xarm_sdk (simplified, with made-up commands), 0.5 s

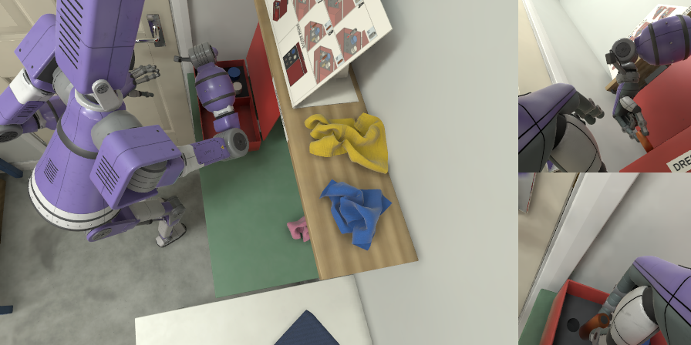R 475 128 122, -1 -1 -100, 72 69 -1, 6, tips 15 31 124, 16 59 126, 7 45 63, -10 43 56. L 285 200 101, 90 -22 -37, -36 9 -93, 96, tips 15 12 123, 21 -106 124, 4 -106 125, -13 -107 122. Base. Camera 43 -540 1113, 30 21 -93, 76 -64 11
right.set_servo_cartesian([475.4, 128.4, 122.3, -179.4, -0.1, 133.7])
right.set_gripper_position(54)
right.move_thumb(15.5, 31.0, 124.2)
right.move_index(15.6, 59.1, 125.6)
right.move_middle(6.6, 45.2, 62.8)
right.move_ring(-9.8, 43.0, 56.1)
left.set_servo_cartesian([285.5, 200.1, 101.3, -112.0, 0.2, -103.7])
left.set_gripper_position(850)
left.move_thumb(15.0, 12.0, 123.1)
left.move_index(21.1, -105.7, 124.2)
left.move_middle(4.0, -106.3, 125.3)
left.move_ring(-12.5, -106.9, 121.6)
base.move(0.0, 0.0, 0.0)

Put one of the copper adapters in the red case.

right.set_servo_cartesian([477.4, 148.8, 106.4, -179.8, -0.1, 133.7])
right.set_gripper_position(0)
right.move_thumb(16.5, 45.0, 120.3)
right.move_index(17.9, 44.7, 120.6)
right.move_middle(6.6, 45.3, 63.4)
right.move_ring(-9.8, 43.1, 56.1)
left.set_servo_cartesian([285.3, 199.9, 101.6, -112.0, 0.2, -103.8])
left.move_middle(4.0, -106.2, 125.3)
